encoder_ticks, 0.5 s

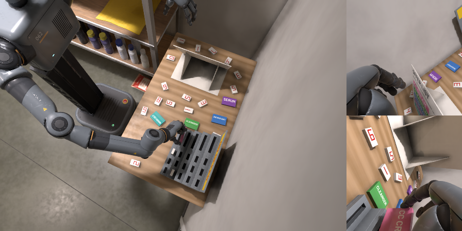R joints 61 39 -75 43 -41 35 56, 756 -139 126, 60 0 -80, 0 100 -1, 50, tips 17 2 124, 28 92 126, 6 45 63, -14 43 56. L joints -19 140 28 116 105 -43 51, 572 258 431, 0 0 -100, -100 0 0, 96, tips 17 13 122, 29 -106 123, 6 -107 125, -18 -107 121. Torso joints 779. Base. Camera 803 -372 1145, -12 29 -95, 93 37 0
2739,2494,1190,2540,1576,2447,2690,50,17,2,124,28,92,126,6,45,63,-14,43,56,1827,3641,2371,3371,3240,1557,2628,96,17,13,122,29,-106,123,6,-107,125,-18,-107,121,779,0,0,2048

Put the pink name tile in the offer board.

2689,2429,1264,2473,1633,2375,2626,35,18,19,124,27,75,126,6,45,63,-14,43,56,1827,3641,2370,3371,3240,1557,2628,96,17,13,122,29,-106,123,6,-107,125,-18,-107,121,779,0,0,2048
